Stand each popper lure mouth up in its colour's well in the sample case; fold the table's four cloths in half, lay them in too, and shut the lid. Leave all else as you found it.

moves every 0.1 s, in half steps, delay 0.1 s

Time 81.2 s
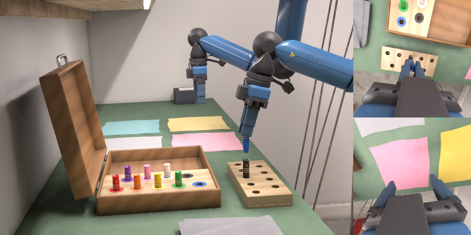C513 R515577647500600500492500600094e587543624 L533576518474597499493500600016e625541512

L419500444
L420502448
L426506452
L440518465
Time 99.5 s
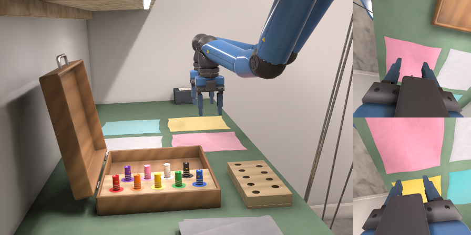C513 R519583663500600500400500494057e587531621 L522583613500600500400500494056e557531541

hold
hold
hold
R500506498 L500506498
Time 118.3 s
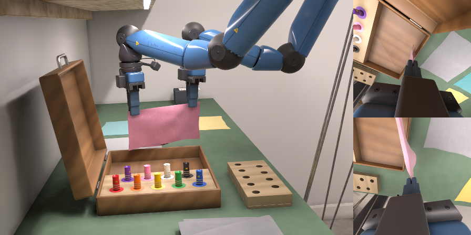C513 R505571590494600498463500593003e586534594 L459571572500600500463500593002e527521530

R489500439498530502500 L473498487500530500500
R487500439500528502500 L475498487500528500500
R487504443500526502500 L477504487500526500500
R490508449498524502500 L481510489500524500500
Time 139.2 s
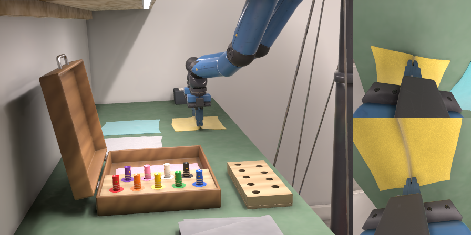C513 R513609736500600500400500495002e580530695 L516608686500600500400500494002e551530616

R500464500 L500464500
R500464498 L500464500
R498462498 L498462498
R496456498 L498456498
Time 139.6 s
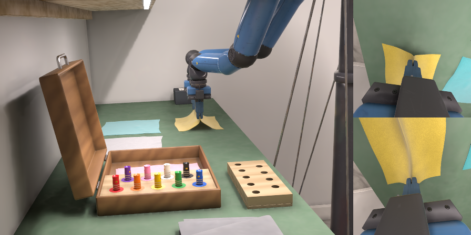C513 R513600736500600500400500495002e581532694 L516600686500600500400500494002e552531615

R496450498 L496452498
R496448498 L496450498
R496450498 L496448496
R496450498 L496450496
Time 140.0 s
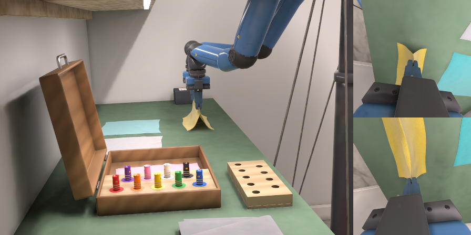C513 R512589735499600500400499495002e581531694 L515589685500600500400500494002e551532614

R496450498 L496452498
R496450498 L496450498
R496452496 L496452498
R496456496 L496456498
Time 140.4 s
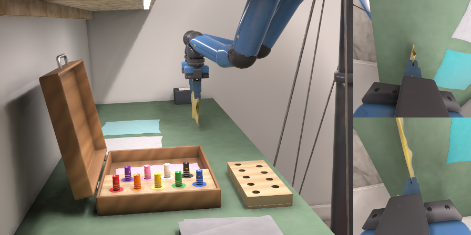C513 R511578735499600500400499495002e580531694 L514578685500600500400500494002e551531615

R498470498 L496468498
R500482500 L498482500
R498490500 L500492500
hold
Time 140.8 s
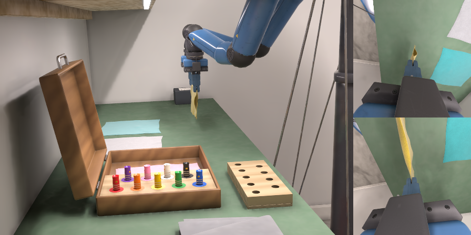C513 R511573735500600500400500495002e579530695 L514573685500600500400500494002e550531615

hold
hold
hold
hold
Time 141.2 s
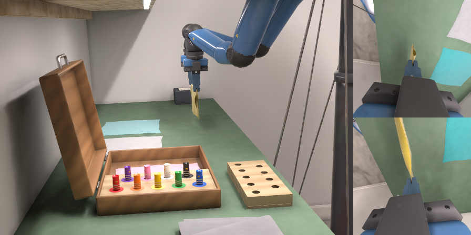C513 R511573734500600500400500495002e579530695 L514573685500600500400500494002e550531615

L502500498
hold
L500500498
R502500500 L500500498
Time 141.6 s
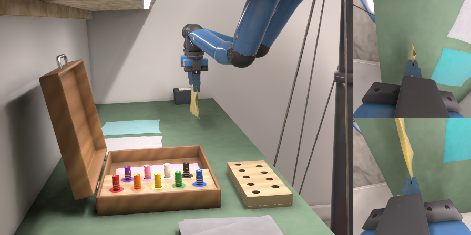C513 R511574734500600500400500495002e579530695 L514573684500600500400500494002e550531615

hold
hold
hold
B499502500
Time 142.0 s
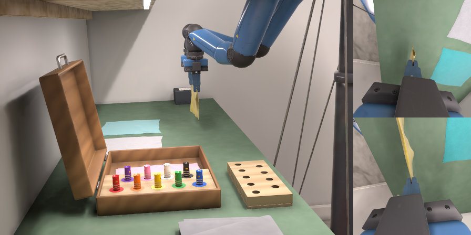C513 R511574734500600500400500495002e579530695 L514573684500600500400500494002e550531615

B496506499
B492513497
B487520496
B483526495
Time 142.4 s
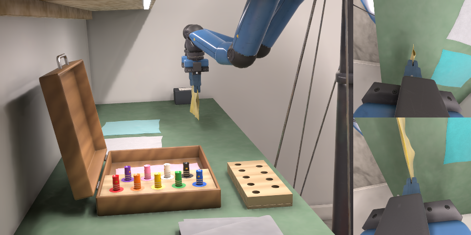C513 R512574730500600499400500496002e580530689 L515574680500600499400500495002e551531609

B480531494
B477535493
B475539493
B473543492
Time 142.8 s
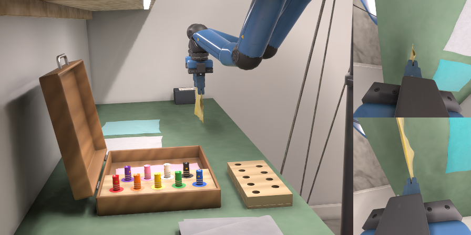C513 R517574713500600500400500498002e583530671 L518574663500600500400500497002e553531593

B471545491
B470546491
B470547491
B471546491
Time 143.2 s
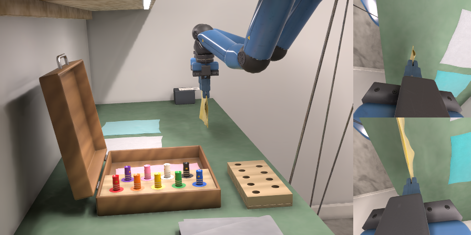C513 R522574692500600500400500500002e588530648 L522573641500600500400500500002e555531570

B472544491
B474541492
B476538493
B479533494
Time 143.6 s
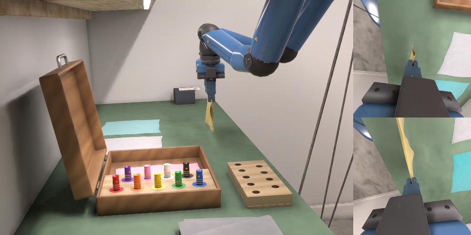C513 R526573672500600500400500503002e591530627 L525573622500600500400500502002e556531550

B482528494
B485522495
B489516497
B494509498
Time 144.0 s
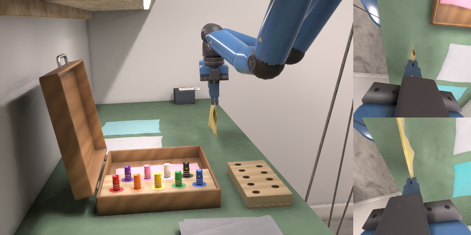C513 R529573661500600500400500504002e592530615 L527573610500600500400500504002e556531539

hold
hold
hold
hold
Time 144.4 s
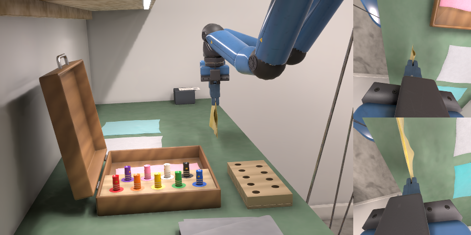C513 R529574661500600500400500504002e592530615 L527574611500600500400500504002e556531538

hold
hold
hold
hold
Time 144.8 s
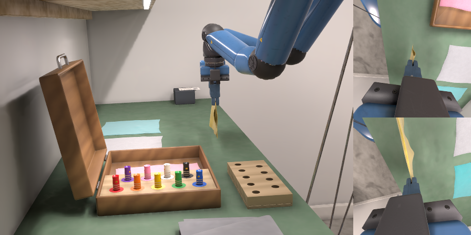C513 R529573660500600500400500504002e592530614 L527573610500600500400500504002e556531538

hold
hold
hold
R500498498
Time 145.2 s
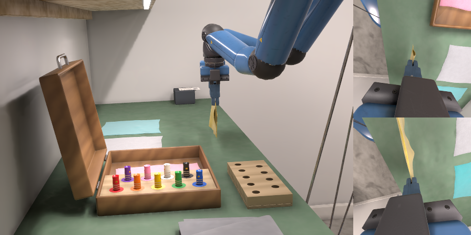C513 R529574661500600500400500504002e592530615 L527574611500600500400500504002e556531538

R498498492500502500500 L492498494500504500500
R495498486500506500500 L483498487500508500500
R489498475500514500500 L467498476500512500500
R484496463498518500500 L454498466500518500500
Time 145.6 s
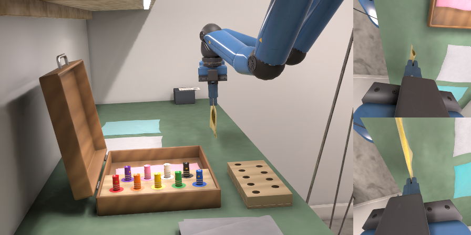C513 R527573658500600500400500510002e592530613 L523573608500600500400500509002e555531537

R482496455498522500500 L444496461500522500500
R480496451498522500500 L440496459500524500500
R480496451498522500500 L440496459500524500500
R480496451498524500500 L442496461500522502500
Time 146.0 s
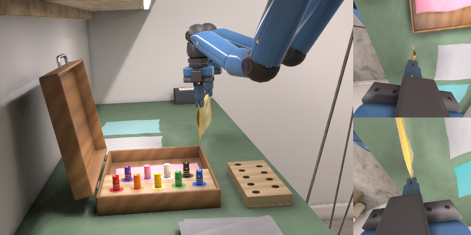C513 R523573648500600499403500526002e591531609 L510573599501600500404500526002e550532533

R478496451498524500500 L442496463498522502500
R478496449498524500500 L442496463498524500500
R478496449498522500500 L442496463500524500500
R479496447498522502500 L442496463500522500500
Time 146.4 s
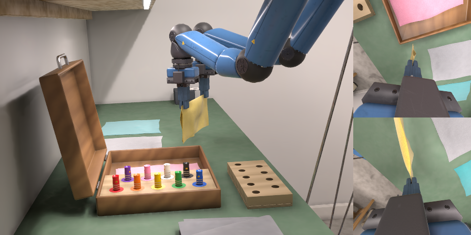C513 R518572636499600498410501543002e589531605 L497572591500600500410500543002e545531531

R477494445500524502500 L440494465500522502500
R477496445500524500500 L442494465500524502500
R479496445498524500500 L446496467500524500500
R483498445498526502500 L447496471500526500500
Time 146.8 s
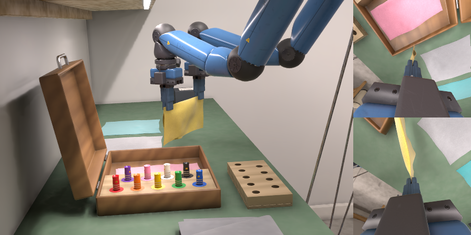C513 R513571624498600498419500558002e587531601 L484571584500600500419500558002e539530529

R489498445498526502500 L451498474500528500500
R493500444496528502500 L457500476500528500500
R495500444496530502500 L459500480500528502500
R495500444498530504500 L459500480500530502500
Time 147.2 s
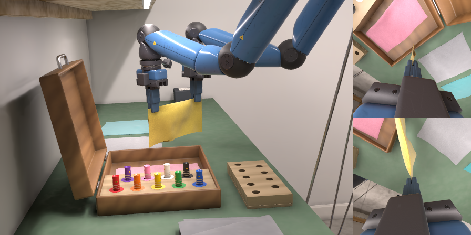C513 R510571612496600496433500575002e588532596 L473571579500600500433500574002e534527529

R493500440498530504500 L459498480500532500500
R493500440498530502500 L461498482500530500500
R491500439498530502500 L463500484500530502500
R489500439498530502500 L463500484500530502500
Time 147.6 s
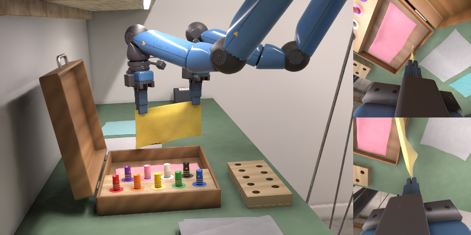C513 R508571599493600496452500588002e589533591 L464571575500600500452500588002e528524528

R487500439498530504500 L465500484500530500500
R487500439498530504500 L467500486500530500500
R487500437498530502500 L469500486500530500500
R485500437498530502500 L469500486500530502500
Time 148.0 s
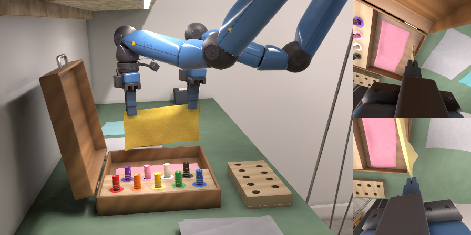C513 R505571585490599497474500596002e588533586 L457571572500600500474500596002e523520528

R483502441500528504500 L473502489500528502500
R484508449500524504500 L479506489500524500500
R492518464500516502500 L484516491500516500500
R495526478498508500500 L492528494500508500500
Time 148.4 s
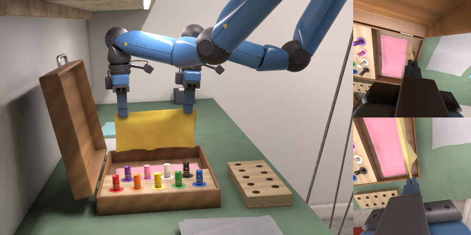C513 R501574574488599499491500600002e586532582 L452573570500600500491500600002e520518528

R498532490498504500500 L498532496500504502500
R502532494 L500532496
R502530492 L502530492
R503526488 L503526486
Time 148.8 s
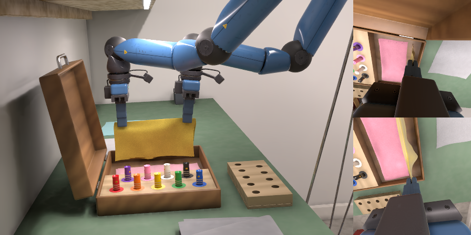C513 R501581572488599499493500600002e587532581 L452581569500600500493500600002e520519527

R503522484 L503522482
R503520480 L501520480
R503520476 L501520476
R503520474 L503520472
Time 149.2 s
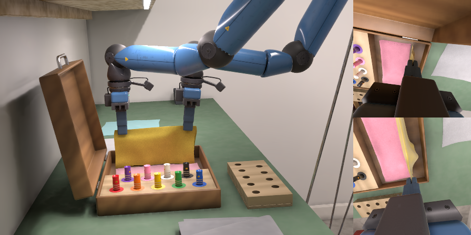C513 R502586568488599499493500600002e588533580 L452586564500600500493500600002e522521525

R503522472 L503520472
R503524470 L501524470
R504526468 L504528468
R504526468 L504528468
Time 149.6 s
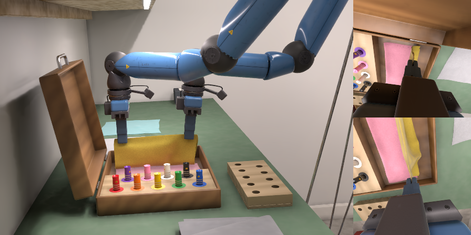C513 R502591561488599499492500600002e588532578 L453591557500600500493500600002e523524521

R506528466 L504528468
R504528468 L504528468
R504528468 L504528468
R504528468 L502528468
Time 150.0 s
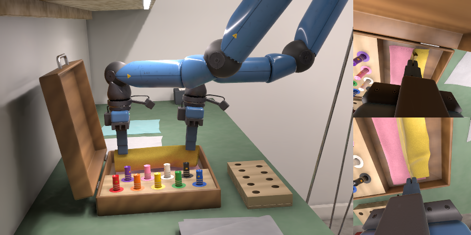C513 R503597554488599499492500600002e587531575 L453597550499600500493500600002e525526517

R504528468 L504530468
R503528470 L503528470
R503526472 L503526470
R503522474 L501522474
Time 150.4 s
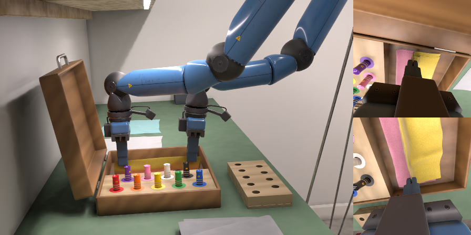C513 R503604547488599499492500600002e585530572 L454604544500600500493500600002e526528514

R503518478 L501520478
R503516482 L503516482
R503510488 L503510488
R502506494 L500504494
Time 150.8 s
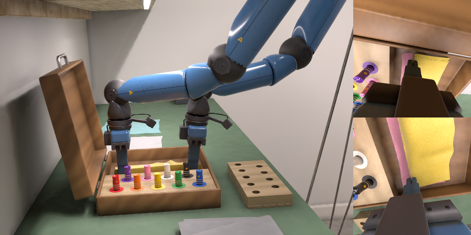C513 R504607543488599499492500600002e584529570 L454608540499600500493500600002e527529512

L500502498
R500500498
hold
hold
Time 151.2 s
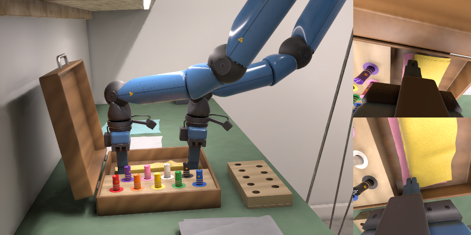C513 R504608543488599499492500600002e583528569 L454608539499600500493500600002e527529512

hold
R502500500500500500520 L500500500500500498520
hold
hold
hold
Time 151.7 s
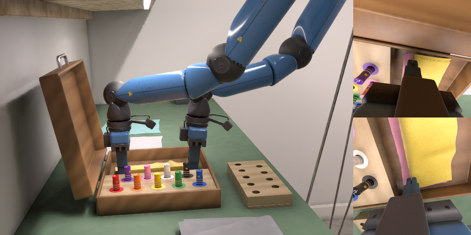C513 R504608543488599499492500600002e584529569 L454608539500600500493500600017e526528513

R500498500
hold
hold
hold
R500496500 L500496500
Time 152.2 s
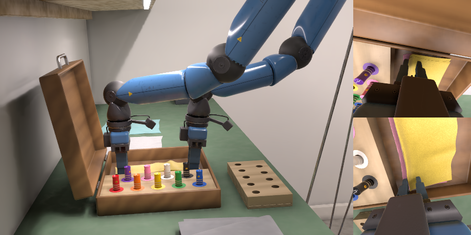C513 R504608543488599499492500600022e584529569 L454608539500600500493500600022e526528513

R500492500 L500492500
R500486500 L500484500
R500476500 L502474500
R500466504 L500466502
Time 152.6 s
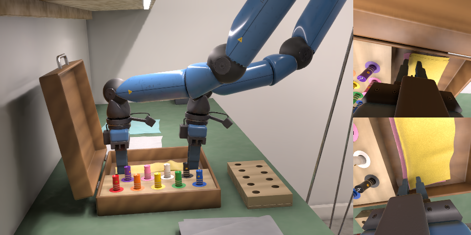C513 R504605543488599499492500600022e584529570 L454604539500600500493500600022e527529512

R502460510500498500500 L502462506500498500500
R501458520500496500504 L501456514500496500504
R500454532500494500500 L501452522500494500500
R500452540500494500507 L501452528500494500507
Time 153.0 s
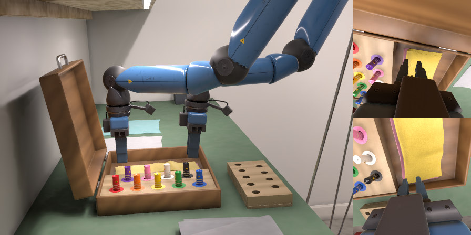C513 R504595547488599498490500599022e587531572 L454595542500600500490500599022e528529513

R500454546500492500500 L500454532500492500500
R497462556502488498503 L500462536500488500503
R499474566502484498500 L502472538500484500500
R498484574500480496503 L504482540500480500503
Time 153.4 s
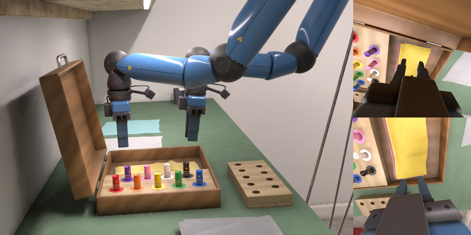C513 R504587560488599498481500598032e589533577 L454587550499600500481500598033e527528516

R496492582500478496500 L508492544500478498500
R494494586502476498503 L510496547500476498503
R496496586502476496500 L510494547500476500500
R494496586502476496503 L512496547500476500503
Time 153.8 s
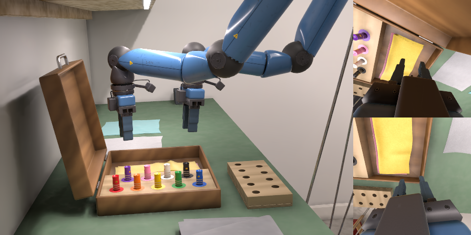C513 R503585578492600496463501593038e588533584 L456585560500600500464500593039e526526521

R492496586502476496500 L512496547500476500500
R494496586502476496503 L512496547500476500500
R492494584504476498500 L512496547500474500500
R490494584504476498500 L514496549500474500505
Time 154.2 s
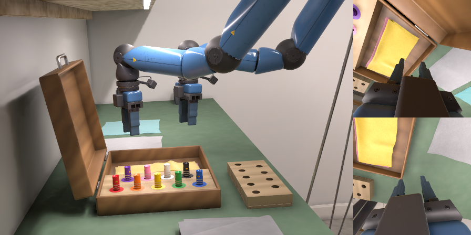C513 R501584597495600496447500585044e584530591 L459585570500600500446501584042e526523527

R490496584502476496500 L516494551500476500500
R488496584502476498505 L518494549500476500503
R488496582504476498500 L516494551502476500500
R488496582504476498503 L516496551502476500503
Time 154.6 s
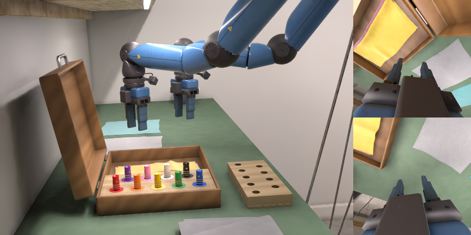C513 R499584616498600497432500573049e579526599 L463584581500600500432500573050e525520533

R486494581504476498500 L519496553500476500500
R486494577504476498503 L520494551500478500503
R487494569502478498500 L516496547500478500500
R489496556502482498500 L514496539500482500500
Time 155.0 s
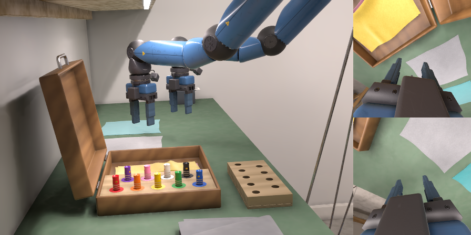C513 R496583633500600499420501560055e572519607 L467583593500600500420500560056e525515539

R494496538502488500500 L511496527500488500500
R497498520502494500500 L505498512
R500498506 L502498504502498500500
L500498500
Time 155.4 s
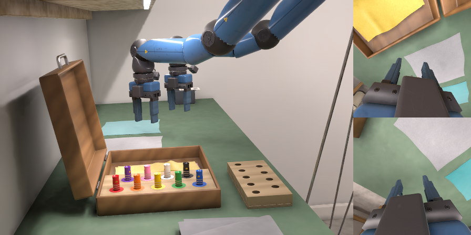C513 R496583638500600499416501555055e570516610 L468583596500600500416500555056e525514542

hold
R500500500
hold
hold
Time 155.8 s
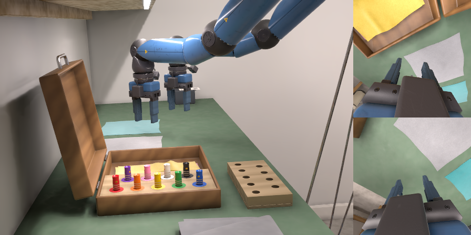C513 R496583638500600500416500555055e570516610 L468583596500600500416500555056e525514541

B501498502
B503492507
B505484514
B508476520
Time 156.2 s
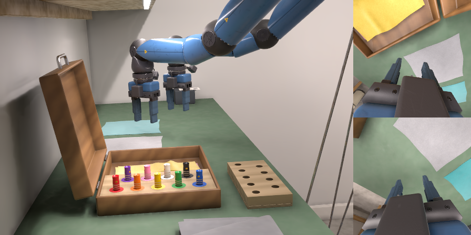C513 R494582638500600500415500553055e569516612 L467582596500600501415500553056e526514543

B512468527
B515460534
B517454539
B519449544
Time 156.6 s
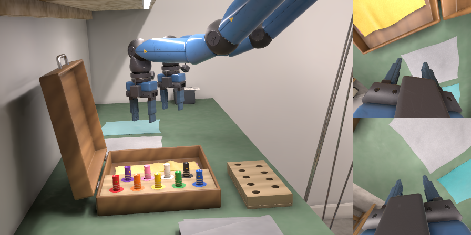C513 R487583643500600500410500544055e564516624 L465582599500600500410500544056e528514551

B522444549
B523440552
B524438553
B525437555
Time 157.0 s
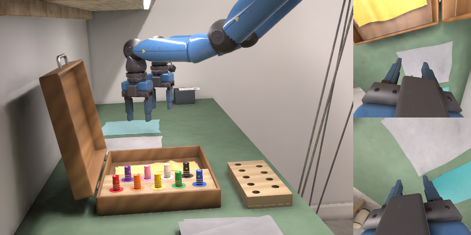C513 R476582649500600500405500530055e555516642 L461582601500600500405500530056e531514564

B525436556
B525437555
B524439553
B523442551
